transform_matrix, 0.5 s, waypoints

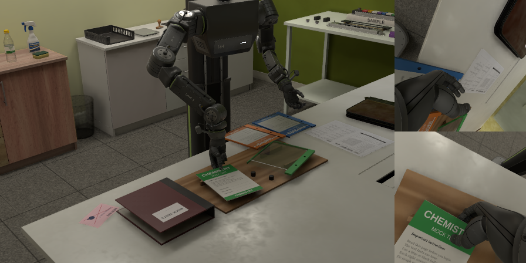R 570 -341 34, 74 -12 -67, -66 12 -75, 21, tips 13 23 105, 20 55 105, 5 57 106, -8 34 56, -18 33 51. L 329 237 107, 98 -12 13, -14 -10 98, 23, tips 13 -22 104, 18 -57 105, 4 -57 105, -11 -57 102, -23 -59 92. Base. Camera 1984 -1173 920, -81 43 -41, 48 88 -3
right matrix: -0.170 -0.655 0.736 0.570 -0.985 0.118 -0.123 -0.341 -0.007 -0.746 -0.666 0.034; gripper: 0.021; thumb: 0.013 0.023 0.105; index: 0.020 0.055 0.105; middle: 0.005 0.057 0.106; ring: -0.008 0.034 0.056; little: -0.018 0.033 0.051
left matrix: 0.100 -0.143 0.985 0.329 0.988 -0.103 -0.116 0.237 0.118 0.984 0.131 0.107; gripper: 0.023; thumb: 0.013 -0.022 0.104; index: 0.018 -0.057 0.105; middle: 0.004 -0.057 0.105; ring: -0.011 -0.057 0.102; little: -0.023 -0.059 0.092
base: 0.000 0.000 0.000

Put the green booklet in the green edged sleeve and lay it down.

right matrix: -0.172 -0.356 0.919 0.567 -0.985 0.067 -0.158 -0.341 -0.005 -0.932 -0.362 0.049; gripper: 0.020; index: 0.020 0.055 0.106; middle: 0.005 0.056 0.106
left middle: 0.004 -0.058 0.105; ring: -0.011 -0.056 0.102
